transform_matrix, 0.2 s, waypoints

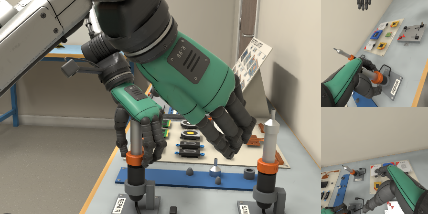R 537 -227 271, 4 75 -66, 88 -34 -33, 96, tips 15 -12 123, 21 106 124, 4 106 125, -13 107 122, -28 104 102. L 448 5 113, -1 1 -100, -80 60 2, 43, tips 15 -18 124, 24 -76 126, 7 -76 125, -10 -40 66, -21 -39 60. Camera 479 -702 402, 2 96 -26, 100 -2 2
right matrix: 0.471 0.881 0.037 0.537 0.572 -0.337 0.747 -0.227 0.671 -0.331 -0.663 0.271; gripper: 0.096; thumb: 0.015 -0.012 0.123; index: 0.021 0.106 0.124; middle: 0.004 0.106 0.125; ring: -0.013 0.107 0.122; little: -0.028 0.104 0.102
left matrix: -0.604 -0.797 -0.012 0.448 -0.797 0.604 0.015 0.005 -0.005 0.019 -1.000 0.113; gripper: 0.043; thumb: 0.015 -0.018 0.124; index: 0.024 -0.076 0.126; middle: 0.007 -0.076 0.125; ring: -0.010 -0.040 0.066; little: -0.021 -0.039 0.060

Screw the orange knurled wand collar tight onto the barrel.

right matrix: 0.471 0.881 0.037 0.537 0.573 -0.338 0.747 -0.227 0.671 -0.331 -0.664 0.271
left matrix: -0.270 -0.963 -0.008 0.449 -0.963 0.270 0.008 0.004 -0.006 0.010 -1.000 0.113; gripper: 0.044; middle: 0.006 -0.076 0.125; little: -0.022 -0.040 0.060
